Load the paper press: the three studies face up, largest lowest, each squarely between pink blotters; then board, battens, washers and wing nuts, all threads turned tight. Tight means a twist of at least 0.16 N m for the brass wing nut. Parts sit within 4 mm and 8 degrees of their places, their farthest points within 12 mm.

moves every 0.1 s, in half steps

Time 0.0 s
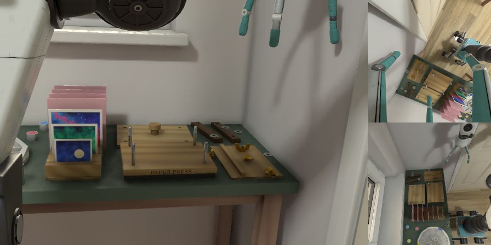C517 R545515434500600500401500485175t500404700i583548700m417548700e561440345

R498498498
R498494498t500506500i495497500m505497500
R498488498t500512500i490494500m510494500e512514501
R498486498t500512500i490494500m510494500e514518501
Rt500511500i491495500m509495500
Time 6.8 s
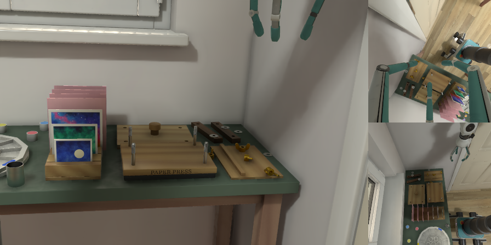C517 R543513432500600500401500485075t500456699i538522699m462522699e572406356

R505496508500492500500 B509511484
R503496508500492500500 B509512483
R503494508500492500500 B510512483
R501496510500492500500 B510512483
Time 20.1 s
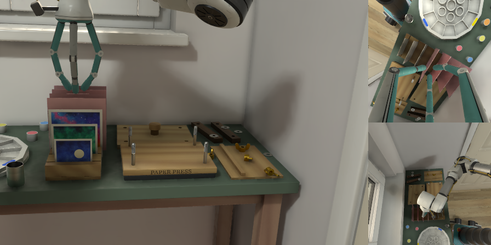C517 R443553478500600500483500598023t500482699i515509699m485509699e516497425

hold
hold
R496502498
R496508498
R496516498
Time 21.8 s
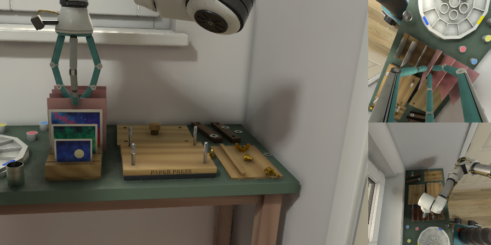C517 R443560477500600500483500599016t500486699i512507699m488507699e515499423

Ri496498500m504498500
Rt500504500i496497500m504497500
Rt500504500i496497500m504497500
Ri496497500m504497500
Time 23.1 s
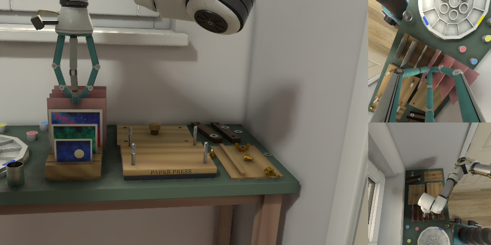C517 R443560477500600500483500599000t500492699i505503699m495503699e515499423

R498478498
R498458498
R500444498e514466521
R510430501500500498500e532440528
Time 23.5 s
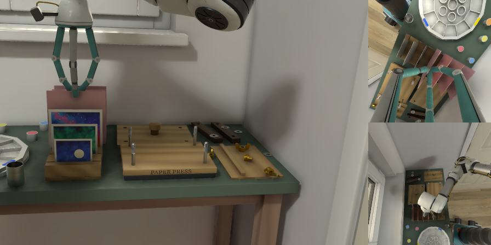C517 R443554477500600500483500599000t500492699i505503699m495503699e516497424

R526426502502498496500e548418526
R562434507509496493500e562420501
R593444511513494489500e574432471
R617454513515492487500e578442450
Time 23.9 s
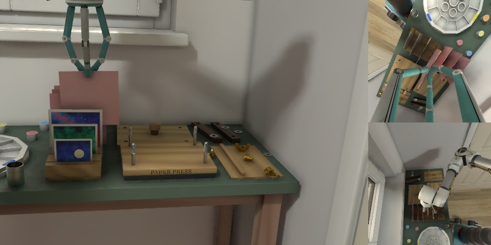C517 R452543479503600505481496598000t500492699i505503699m495503699e525484426

R624458511517488483500e574446441
R620466505522478472500
R611476494527466458500
R594490483530458448500
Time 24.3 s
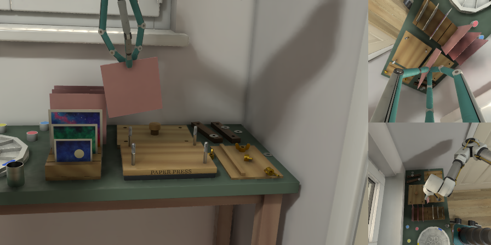C517 R474537481516597518468488594000t500492699i505503699m495503699e537476416

R574498473530452444500
R560506468528450442500t500506498
R553510466528448440500
R549514463527446438500
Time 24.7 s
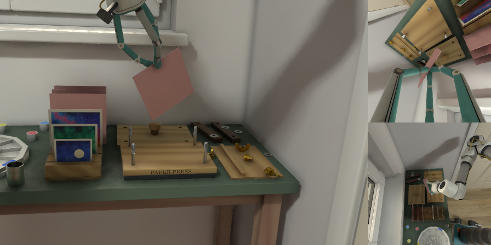C517 R488537478538582542438488578000t500492699i505503699m495503699e542476408

R543516459523444437500
R533520454517442435500
R526524450513440433500
R516528445509436430500
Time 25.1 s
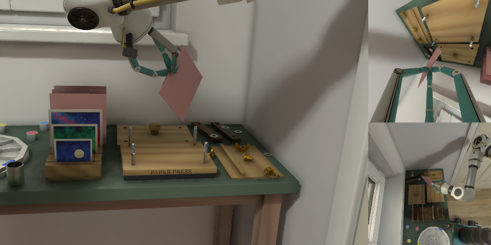C517 R496540473546560565415509552000t500492699i505503699m495503699e545477398

R508532442505434428500
R504534440501434428500
R502536442499434426500
R504536446497434428500
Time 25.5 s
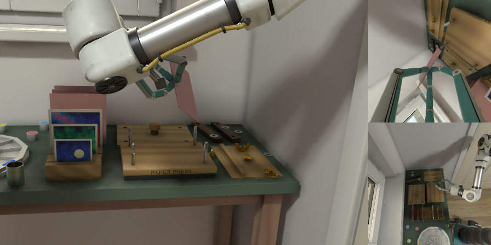C517 R497545464538540583413547517000t500492699i505503699m495503699e548476389

R506536450497432428500
R509536457495432429500
R509538463493430429500
R510538467491430429500
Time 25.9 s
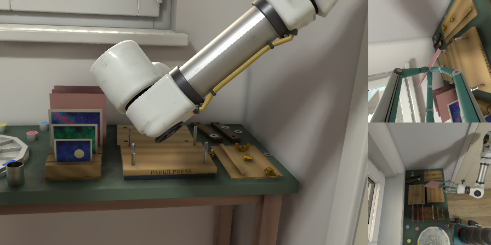C517 R497550458520531593436576489000t500492699i505503699m495503699e551470383

R512536471491432431500
R512534475491434433500
R512532479491438437500
R509526483492450449500
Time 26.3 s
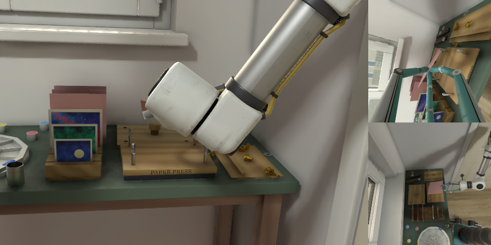C517 R498557453492533594486593466000t500492699i505503699m495503699e555461377

R505518488495464466500
R501508492497480482500
hold
hold
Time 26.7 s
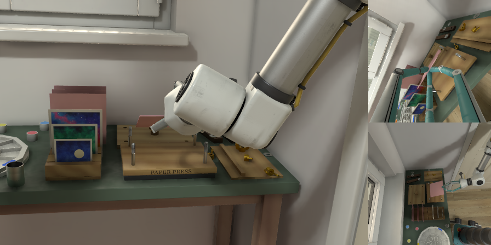C517 R498560451483537591506593463000t500492699i505503699m495503699e555457374

R498496500
hold
hold
hold
R498504502
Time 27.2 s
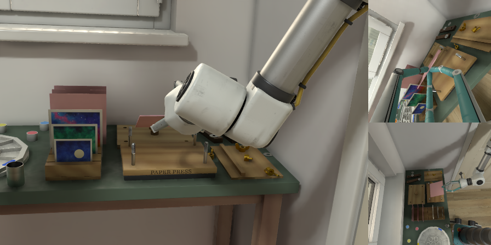C517 R498560451483537591507593463000t500492699i505503699m495503699e556457374

R496512506
R495528514
R495540520
R496546522
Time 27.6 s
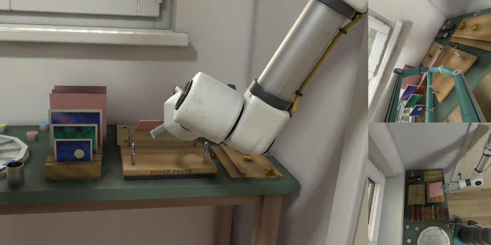C517 R498564453483537591507593463000t500492699i505503699m495503699e555460377

R495548520
R497542508
R498536496
R501532488
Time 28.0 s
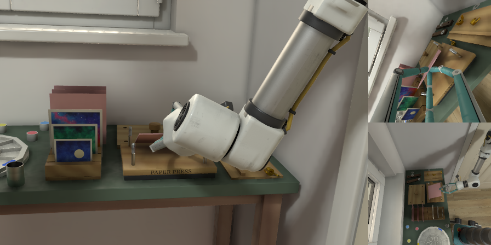C517 R498572455482537591507593463000t500492699i505503699m495503699e552467382

R499532486
R499532486
R501532486
R499530490
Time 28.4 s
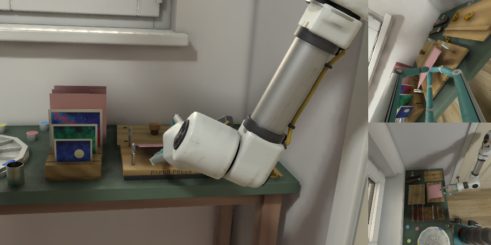C517 R498578453482537591507593463000t500492699i505503699m495503699e551471384

R501528492
R498522494
R498516496
Rt500504499i496497498m504497498
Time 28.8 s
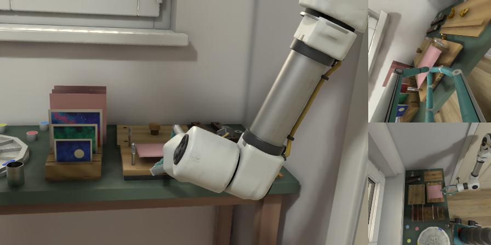C517 R498583452482537591507593463000t500492699i505503699m495503699e549475385

R498500498t500499500i502501499m498501499
Rt500496500i506503500m494503500
R498494500t500496500i506503500
R498494500t500496501i505502501m495502501
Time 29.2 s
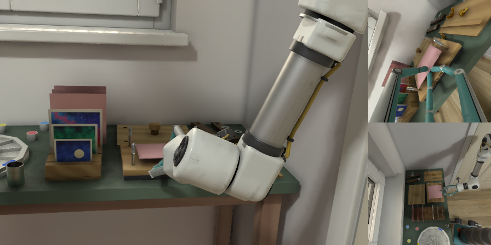C517 R498583452483537591507593463007t500489699i508505699m492505699e549475385

R498494502498500498500t500499501
R498492502488500497500m499500500
R498490502474500494500t500501500
R498488502466500494500
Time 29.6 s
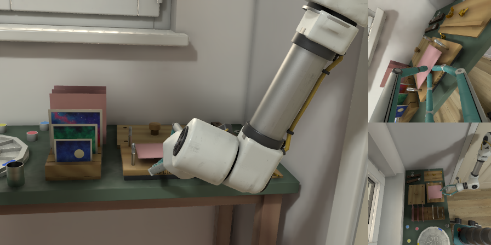C517 R499583453483543589508590457013t500487700i511506700m489506699e551472384

R496488502462500493500
R496488504462500493500
R496488504464500493500
R496492498474498496500
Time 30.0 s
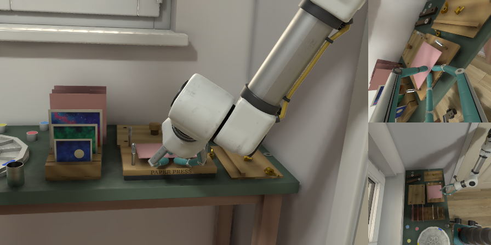C517 R499583453486563577512578439013t500487700i511506700m489506699e554462380

R497494490
R499496484
R501494480
R502490476
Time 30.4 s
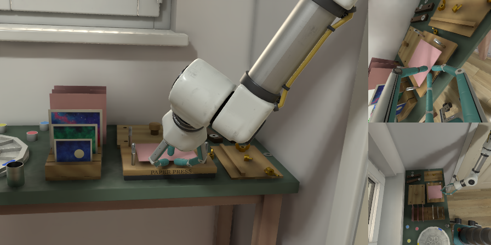C517 R499582450486567573513574434013t500487700i511506700m489506699e555460378

R502486476
R499488482
R499492490
hold
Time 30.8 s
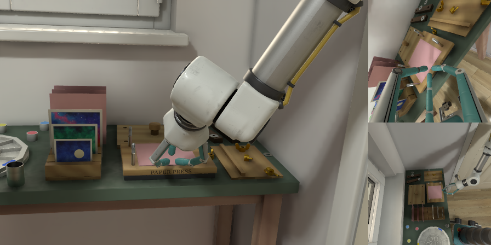C517 R499581447486567573513574434013t500487700i511506700m489506699e555458376

hold
R498486498501510508500t500497500i502501500m498501500
R496472498501524516500t500494500i505503500m495503500
R494452504502548534500m496503500
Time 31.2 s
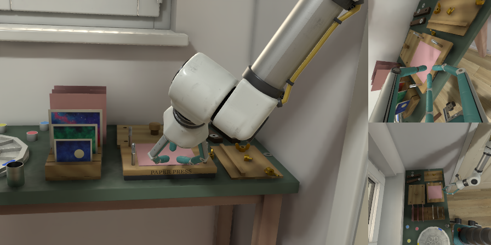C517 R500579447487566574506575434018t500485700i513507700m487507699e555457375

R491438513502566550500i503502500
R489440535503582562500
R488448559503588568500
R484460575501592572500e495522536
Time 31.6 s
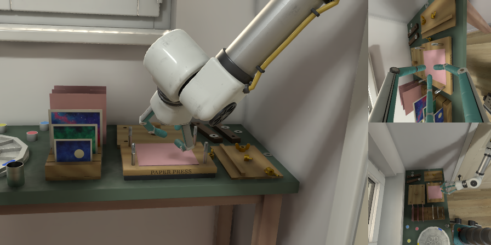C517 R499569454501563577447566447024t500482700i516509700m484509699e555457375

R482464583499592574500
R476464578497594574500
R469460572493592572500
R461456563489592569500
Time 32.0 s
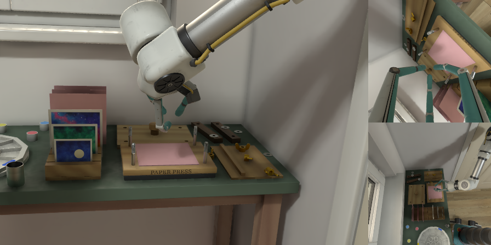C517 R496563468513569571405530488024t500481700i516509700m484509699e553463383

R454454555487592569500
R441454544483590565500
R429456533479590563500e474520578
R412462520474588556500e465524594
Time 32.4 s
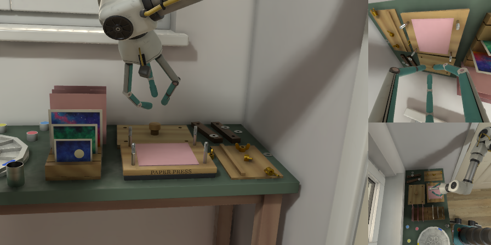C517 R486556475518582555408494540024t500481700i516509700m484509699e550467394

R397466508470588552500e454526605
R382472497465584546500
R372476489459582541500
R365480482455580539500
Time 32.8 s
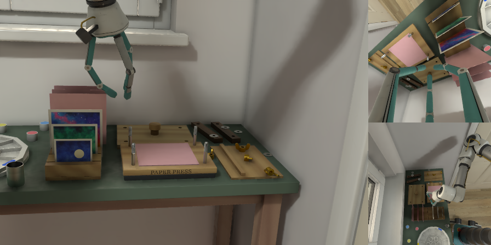C517 R467553473515595527443486581024t500481700i516509700m484509699e540473414

R365484478455578537500
R381498477461568533500
R407516481470554526500e457524537
R445526486481534517500
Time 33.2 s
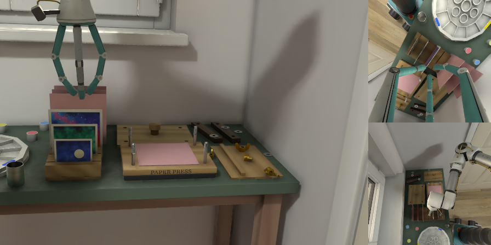C517 R447554468503600503479498598024t500481700i516509700m484509699e528479427

R475528492
hold
hold
R498502498
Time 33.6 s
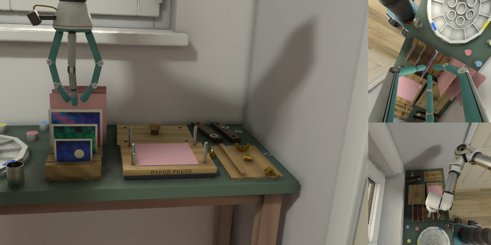C517 R445557468500600500483500599024t500481700i516509700m484509699e526481427

R498500498
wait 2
R498502498
R498508498
R498516498
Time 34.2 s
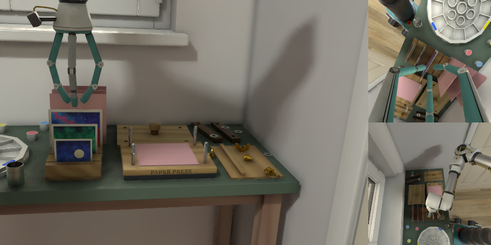C517 R445558467500600500483500599024t500481700i516509700m484509699e526481427

R496522498
R496524496
R498524496
R500518496
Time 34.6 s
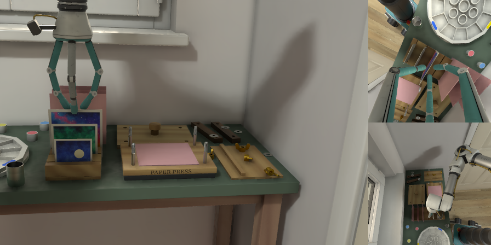C517 R445562467500600500483500599024t500481700i516509700m484509699e526483426

R498512496
hold
hold
R498498498
Rt500506500i495497500m504498500
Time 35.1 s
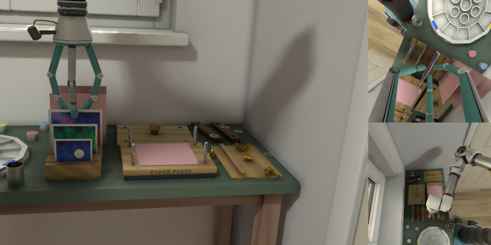C517 R445564467500600500483500599024t500481700i516509700m484509699e526484426

hold
Rt500506500m504498500
Rt500506500i495497500m504497500
Rt500506500i495497500m504497500
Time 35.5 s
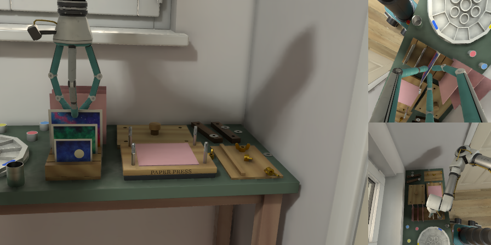C517 R445564467500600500483500599011t500489700i511506700m489507699e526484426

Rt500506500m504498500
Rt500506500i495497500m504498500
Rt500501499i499499499m504498500
Ri500499499m504497500
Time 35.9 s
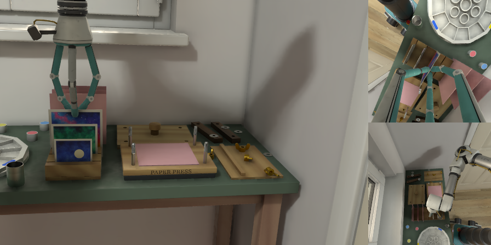C517 R445564467500600500483500599003t500494701i507505700m493505700e526484426

Rm505496500
Rt500506498i496497498m503497498
Rt500508498i492495498m505496497
hold
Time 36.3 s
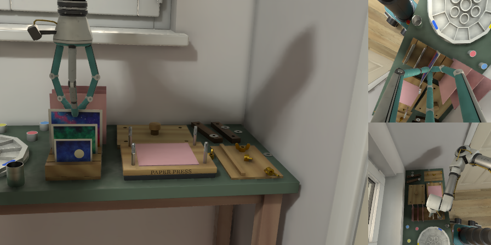C517 R445564467500600500483500599000t500494699i506504699m495504699e526484426

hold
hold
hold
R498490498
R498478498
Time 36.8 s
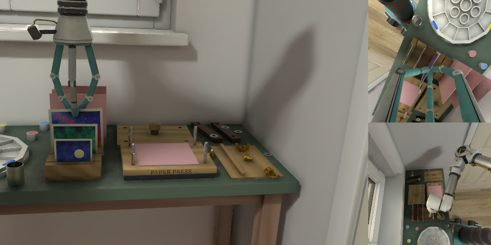C517 R445563467500600500483500599000t500494700i505504700m495504699e526484426

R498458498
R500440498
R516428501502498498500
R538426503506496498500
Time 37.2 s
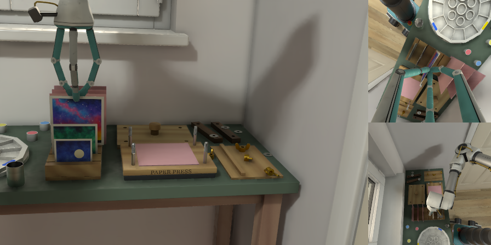C517 R446555467500600501483499599000t500494700i505504699m495504699e527480426

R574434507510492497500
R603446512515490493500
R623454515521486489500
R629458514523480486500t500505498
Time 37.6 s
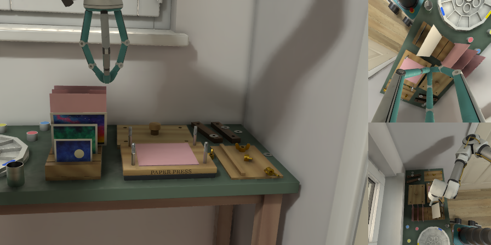C517 R461545470503600509478492597000t500495699i505503700m495503699e538472418

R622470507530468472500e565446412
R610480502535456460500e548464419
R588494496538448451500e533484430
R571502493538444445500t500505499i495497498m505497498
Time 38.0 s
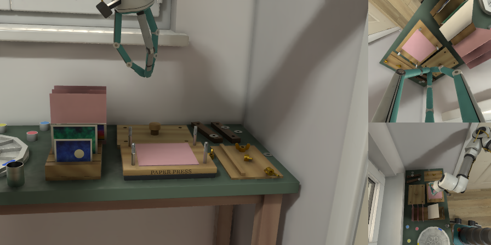C517 R483541473517594530453481586000t500495699i505503700m495503699e547465404

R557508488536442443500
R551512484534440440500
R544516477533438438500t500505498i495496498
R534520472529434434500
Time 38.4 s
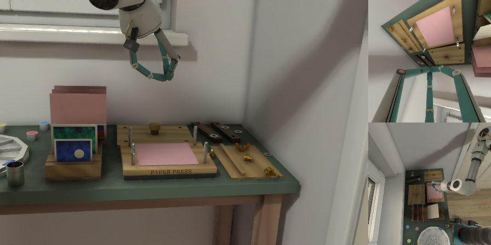C517 R495543472532574560418490556000t500496700i505504700m495504699e550467394

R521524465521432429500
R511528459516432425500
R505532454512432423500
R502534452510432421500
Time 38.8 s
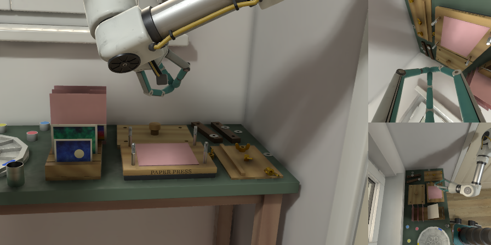C517 R497547466532553579406527520000t500496699i505504700m495504699e551469387

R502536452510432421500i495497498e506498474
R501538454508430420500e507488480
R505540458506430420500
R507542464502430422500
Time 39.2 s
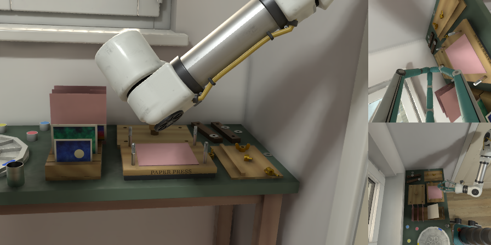C517 R497553460517537591428568486000t500496699i505504700m495504699e552469384

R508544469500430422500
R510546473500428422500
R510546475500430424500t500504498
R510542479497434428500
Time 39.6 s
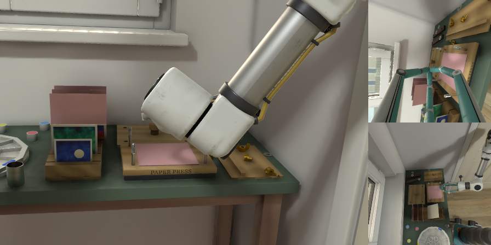C517 R498561456494534594477591466000t500495699i505504700m495504699e553465380

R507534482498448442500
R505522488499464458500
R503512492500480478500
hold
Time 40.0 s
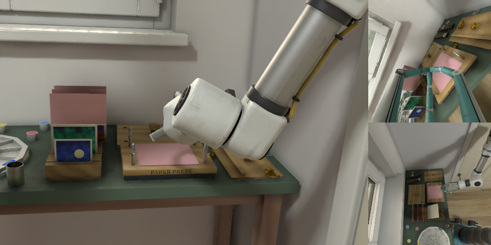C517 R498565453483537591506593464000t500495699i505504700m495504699e554462378

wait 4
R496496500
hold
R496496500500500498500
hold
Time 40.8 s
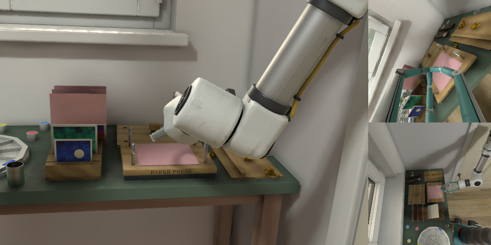C517 R498565454483537591507593463000t500495699i505504700m495504699e554461378

hold
hold
R494498500496506502500i496497498
R492496501490516503500t500500499i499499499m501499499
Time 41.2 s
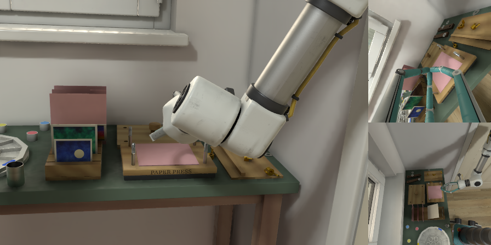C517 R498565454484538591507593463000t500495699i505504700m495504699e554461378

R486492505482532505500t500492500i506503499m495503499
R479490509473546508500t500487500i510506500m490505500
R477490510467556510500t500488501i510505501m491505501
R475492512463562509500t500494501i506503501m494503501
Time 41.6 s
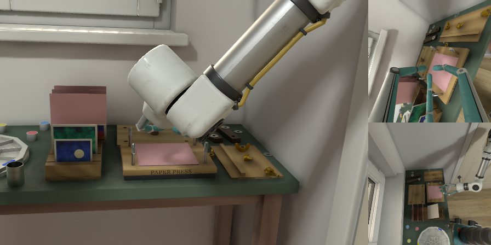C517 R497565455506552585489585449021t500482699i515509700m486508700e554463380

R477494510459564511500
R477494512457562513500
R477494516455560517500
R476494520452558521500
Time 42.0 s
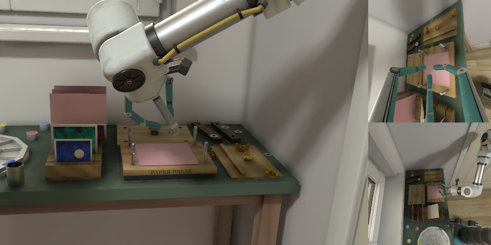C517 R495565457528573563461568438023t500482700i515509700m485509700e550470388

R478492524450554526500
R478492526450552530500
R480492529451548535500
R480492529451546539500
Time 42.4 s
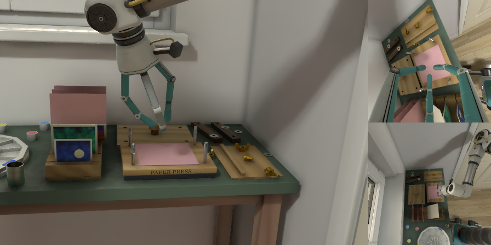C517 R491566460527591530433540438023t500482700i516509700m485509700e548470399

R482492531451544541500
R484492533453542545500
R483494535452540547500
R483494535454538547500
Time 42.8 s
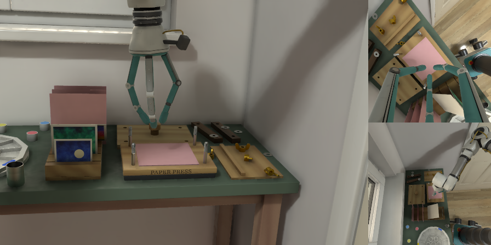C517 R488566464506600498413504451023t500482700i516509700m485509700e547465405

R484496533454536549500
R484498533456536549500
R484500533456536551500
R482502531458536551500
